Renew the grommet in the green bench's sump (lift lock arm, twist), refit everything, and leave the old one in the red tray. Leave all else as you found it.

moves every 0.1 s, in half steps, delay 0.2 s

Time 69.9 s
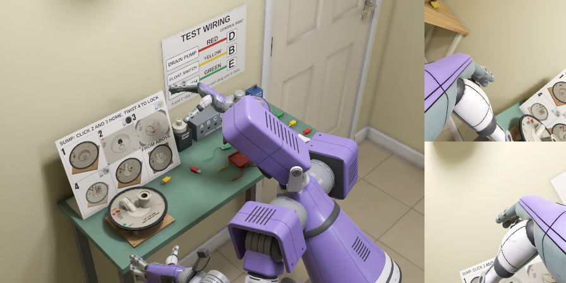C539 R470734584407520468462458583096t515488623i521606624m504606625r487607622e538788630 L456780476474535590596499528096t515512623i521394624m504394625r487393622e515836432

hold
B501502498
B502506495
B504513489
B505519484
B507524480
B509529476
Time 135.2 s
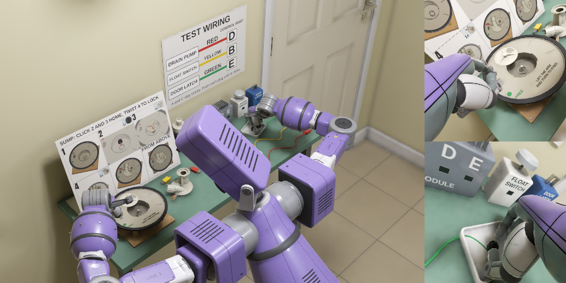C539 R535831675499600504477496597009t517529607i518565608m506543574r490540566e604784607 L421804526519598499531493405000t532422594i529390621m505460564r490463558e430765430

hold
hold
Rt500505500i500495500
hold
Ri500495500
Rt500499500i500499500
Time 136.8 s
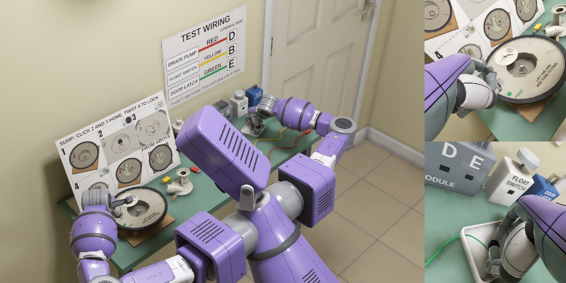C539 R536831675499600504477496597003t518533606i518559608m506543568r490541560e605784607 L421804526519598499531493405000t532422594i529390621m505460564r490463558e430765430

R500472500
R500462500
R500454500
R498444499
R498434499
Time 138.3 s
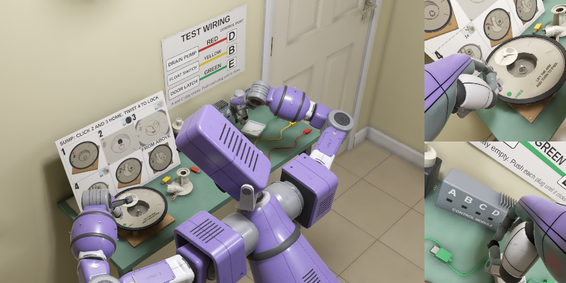C539 R517806653499600504448496586003t518533606i518559608m506544568r490541561e600779609 L421804526519598499531493405000t532422594i529390621m505460564r490463558e430765430

R435500424498468499500
R434500423498468499500e462490518
R434500423498470499500
R435498424500470500500
R434500423499468502500
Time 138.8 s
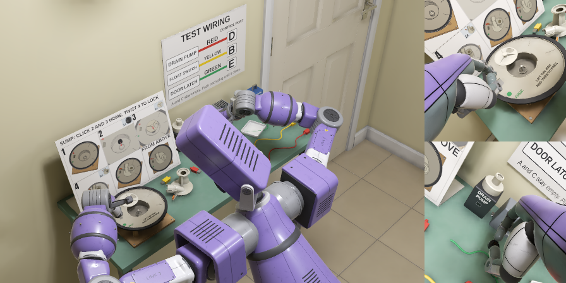C539 R498806632499600503425497566003t518533606i518559608m506544568r490541561e592778613 L421804526519598499531493405000t532422594i529390621m505460564r490463558e430765430

R434500425497468501500
R434502423498468499500e433490514
R432500421498468499500e435488512
R433500420500468500500
R434500423500468500500
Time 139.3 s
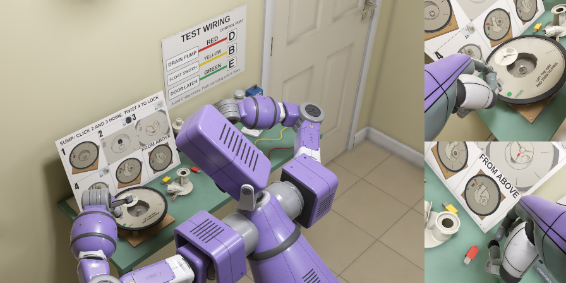C539 R479806609499600502408498539003t518533606i518559608m506544568r490541561e573776618 L421804526518598499531493405000t532422594i529390621m505460564r490463558e430765430

R434500425498468499500
R434500425497470501500
R435500421499468502500e423494493
R435500421500468500500e418492486
R435500424500470500500e418494482 L500500500
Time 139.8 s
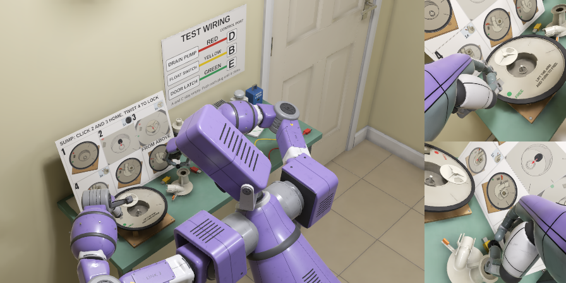C539 R462806590499600501401499513003t518533606i518559608m506544568r490541561e555775619 L421804526518598499531493405000t532422594i529390621m505460564r490463558e430765430

R432500421498468499500e419496478
R433498424500468500500
R434500423499468502500
R435502424497470501500
R434500423500470500500
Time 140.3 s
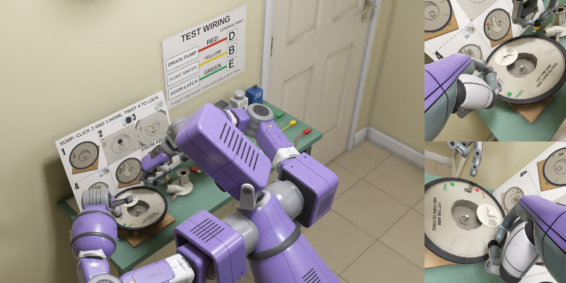C539 R444806568500600501401500483003t518533606i518559608m506544568r490541561e532773613 L421804526518598499531493405000t532422594i529390621m505460564r490463558e430764430

R450500441500476500500
R475500472499488502500
Rr500500499
hold
R502500501
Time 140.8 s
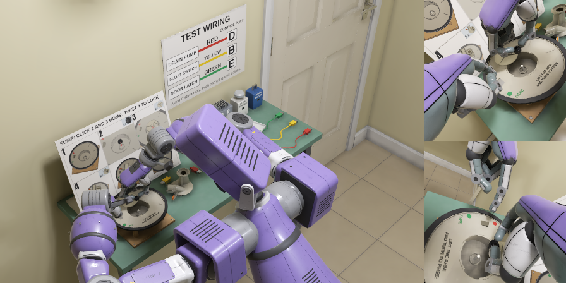C539 R432806554500600500407500464003t518533606i518559608m506544568r490541561e515775603 L421804526518598499531493405000t532422594i529390621m505460564r490463558e430764430

hold
R500502500
R500518500
R500534500e502512504
R499538502
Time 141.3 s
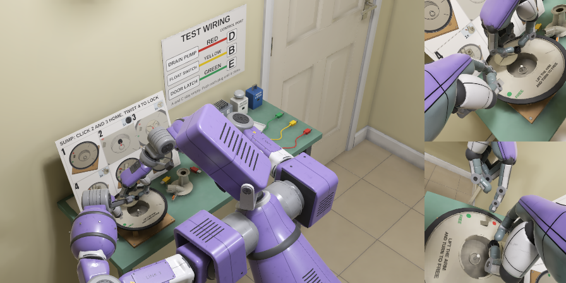C539 R432806554500600500407500464003t518533606i518559608m506544568r490541560e515775603 L421804526519598499531493405000t532422594i529390621m505460564r490463558e430764430

R499534502
R500528500
R500526500
R500520500
R500512500
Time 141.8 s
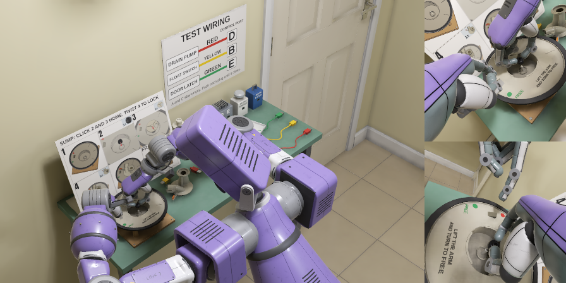C539 R432815554500600500407500464003t518533606i518559608m506544568r490541560e516779604 L421804526519598499531493405000t532422594i529390621m505460564r490463558e430765430

R500508500
R500506500
R500506500
R500506500
R500506500
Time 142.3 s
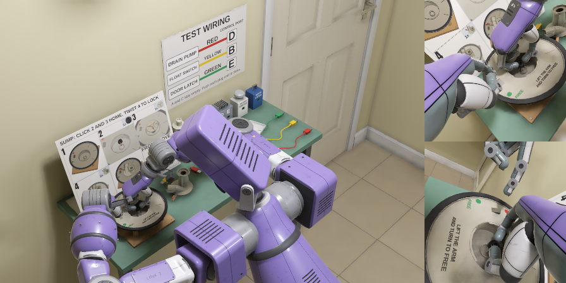C539 R432819554500600500407500464003t518533606i518559608m506544568r490541560e516782604 L421804526519598499531493405000t532422594i529390621m505460564r490463558e430765430

R500506500
hold
hold
Rt500501500i500498499
Ri500499500
Rt500499500i500501500
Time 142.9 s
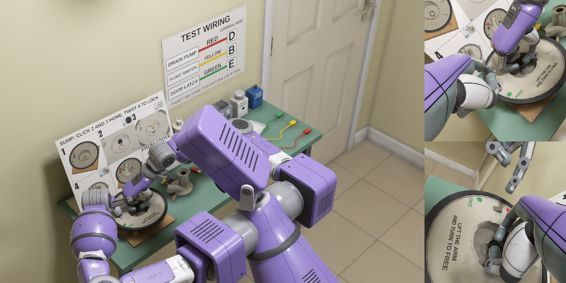C539 R432819554500600500407500464003t518533606i518559608m506544568r490541560e516782604 L421804526519598499531493405000t532422594i529390621m505460564r490463558e430765430

Rt500498500
Rt500497501i500502500
Rt500496501i499503500
Rt500493501i499508500m500500501r500500501
Rt500490502i499510500m500499503r500499503
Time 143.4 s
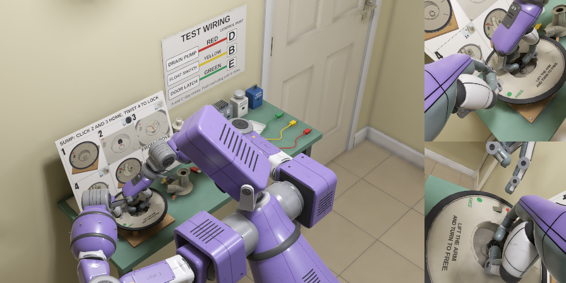C539 R432819554500600500407500464004t518533606i518560608m506544568r490541560e516782604 L421804526519598499531493405000t532422594i529390621m505460564r490463558e430765430

Rt499489502i498510500m500499504r500499505
Rt499493500i499509501m500500504
R500504500t499494499i500502500m500500503r500500503
R502492501t500499500i500499501m500500503r500500502
R502478501t500501500i500499500m500500501r500500501
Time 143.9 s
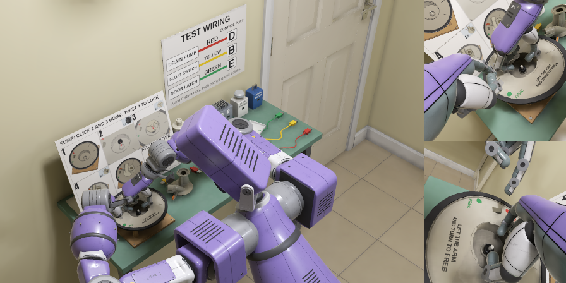C539 R432819554500600500407500464018t517524607i517571607m506543572r490540565e516782604 L421804526519598499531493405000t532422594i529390621m505460564r490463558e430765430

R502462501500502500500t500504499i500498499m500500498r500501498
R504456501500504500500t500503499m500500497r500500497
R510462499497512501500t500499501i500501501m500500498r500500498e509468504
R518470502496518499500t499493503i499507503m500500501r500499501e514472507
R525482502492526497500t498489503i498511503m500500503r500500503
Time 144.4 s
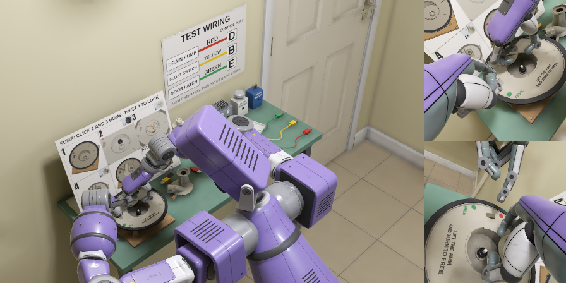C539 R433811554500600499406500466016t517525606i517569607m506543572r490540564e517776605 L421804526519598499531493405000t532422594i529390621m505460564r490463558e430765430

R529492503492532497500t498491502
R532498502493534496500i499505501
R533498505492534494500
R534498503491534496500t500499500
R532498502492534497500 L503500502
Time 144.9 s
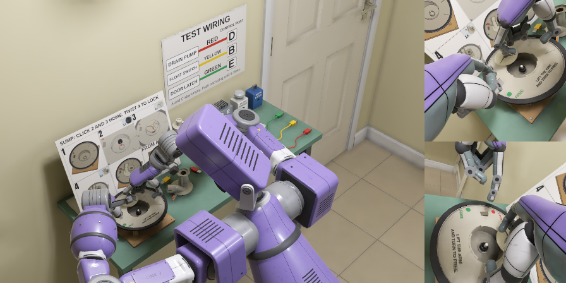C539 R440808555501600493400501493032t515514609i515580610m506543574r490540566e522773608 L421804526519598499531493405000t532422594i529390621m505460564r490463558e430765430

R532498502492534497500 L514506514
R534498503492536494500e514482504 L527512528
R534498503492536494500 L536514536
R531498504492532497500 L536514533
R518500502496520499500 L521510519
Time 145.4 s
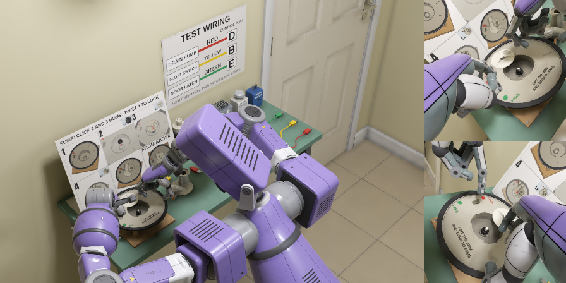C539 R448807555501599485403504523033t515514609i515580610m506543574r490540566e526771609 L424805529518598499531493405000t532422594i529390621m505460564r490463558e430760432

R506500499
L500500500
hold
hold
Rt515507504i500507502m500500506r500500501
